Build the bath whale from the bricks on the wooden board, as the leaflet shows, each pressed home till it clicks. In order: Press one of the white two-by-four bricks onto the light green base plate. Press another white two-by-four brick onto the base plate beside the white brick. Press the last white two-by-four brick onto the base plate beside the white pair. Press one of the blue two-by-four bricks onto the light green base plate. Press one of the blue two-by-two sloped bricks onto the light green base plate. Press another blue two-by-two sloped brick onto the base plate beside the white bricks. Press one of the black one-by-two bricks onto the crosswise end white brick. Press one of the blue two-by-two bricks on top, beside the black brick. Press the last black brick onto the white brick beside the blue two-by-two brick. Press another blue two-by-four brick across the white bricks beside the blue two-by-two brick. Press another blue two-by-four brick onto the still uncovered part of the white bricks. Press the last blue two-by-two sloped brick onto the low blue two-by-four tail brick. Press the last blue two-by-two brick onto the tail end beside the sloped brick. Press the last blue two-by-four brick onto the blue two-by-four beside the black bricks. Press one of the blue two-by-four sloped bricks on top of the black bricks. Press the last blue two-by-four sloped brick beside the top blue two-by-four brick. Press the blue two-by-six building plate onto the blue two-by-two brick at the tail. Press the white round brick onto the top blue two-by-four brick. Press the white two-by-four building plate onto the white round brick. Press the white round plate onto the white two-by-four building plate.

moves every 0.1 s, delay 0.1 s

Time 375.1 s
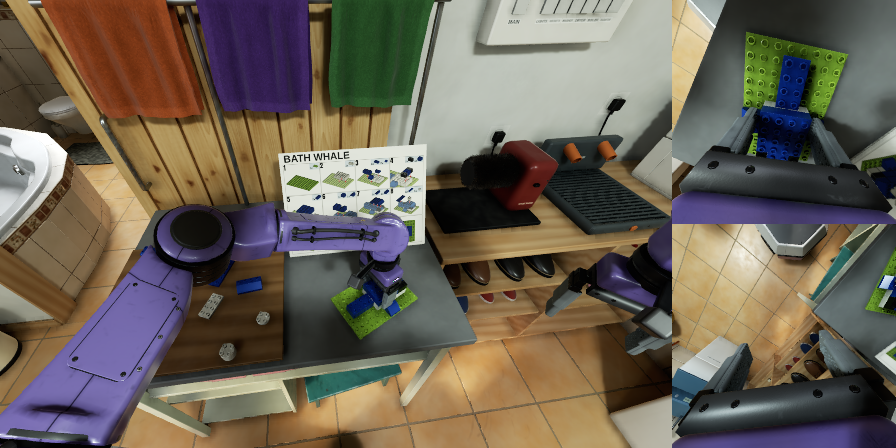C545 R596609293500600500418500557094e631585223 L522657338500600500445500583073e449575307

L500495500
L499486500
L496476501
L488471502e485483500
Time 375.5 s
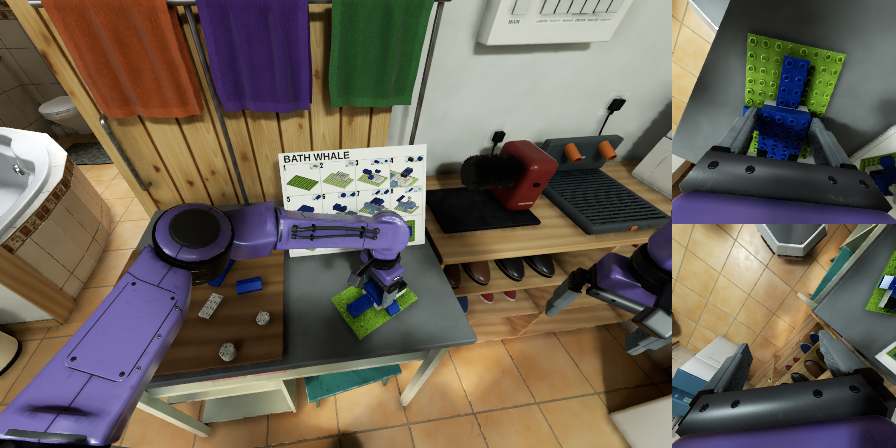C545 R596609293500600500418500557094e630585223 L522655338500600500445500583073e449574307

L474472505500501500500e473483501
L458478507500502500500e458485501
L443485510500503500500e448488500
L434491511500504500500e441492497
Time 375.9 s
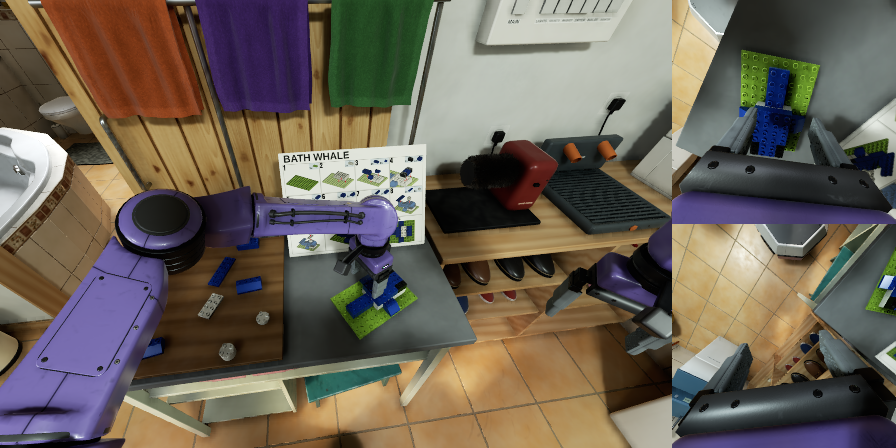C545 R596609293500600500418500557094e630585223 L514646340500600500446500584073e441569307

L429496512500505501472e440497494
L428498512500506501500e440499490
L428499512499507501500e443501487
L428499512499508501500e445503484
